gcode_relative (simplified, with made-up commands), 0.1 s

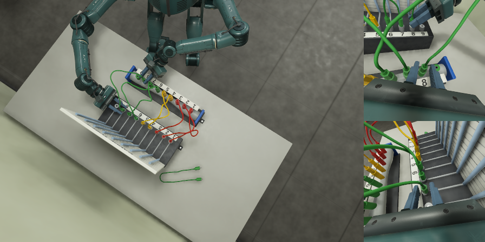R 680 -166 120, 38 70 -61, 88 -48 0, 27. L 517 -80 120, 52 -59 -61, -75 -66 -1, 27. Base. Camera 845 150 1187, -13 -2 -99, -11 99 0

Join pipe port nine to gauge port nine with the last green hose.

T1 G91 G1 X-1.4 Y-3.5 Z5.8
T2 G91 G1 X-2.1 Y2.3 Z4.4
